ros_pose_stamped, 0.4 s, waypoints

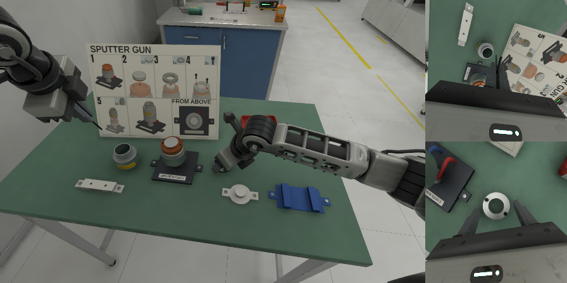R 459 -129 26, 38 20 -91, 48 -88 1, 74. L 510 191 220, 37 -3 -93, 92 -12 37, 3. Base. Head -12 47. Camera 118 -16 499, 67 -14 -73, -21 -98 0
right_pose: {position: {x: 0.4587, y: -0.1288, z: 0.0261}, orientation: {x: -0.946, y: -0.240, z: -0.211, w: 0.050}}
right_gripper: {position: 0.0737}
left_pose: {position: {x: 0.5097, y: 0.1909, z: 0.2202}, orientation: {x: 0.737, y: 0.648, z: 0.130, w: 0.137}}
left_gripper: {position: 0.0034}
base: {forward: 0.0000, left: 0.0000, turn_left: 0.000}
head: {pan: -0.208, tilt: 0.820}

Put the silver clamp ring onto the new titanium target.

right_pose: {position: {x: 0.4611, y: -0.1273, z: 0.0161}, orientation: {x: -0.946, y: -0.240, z: -0.212, w: 0.050}}
left_pose: {position: {x: 0.5087, y: 0.1910, z: 0.2202}, orientation: {x: 0.737, y: 0.648, z: 0.130, w: 0.137}}
left_gripper: {position: 0.0000}
base: {forward: -0.0005, left: 0.0001, turn_left: 0.000}
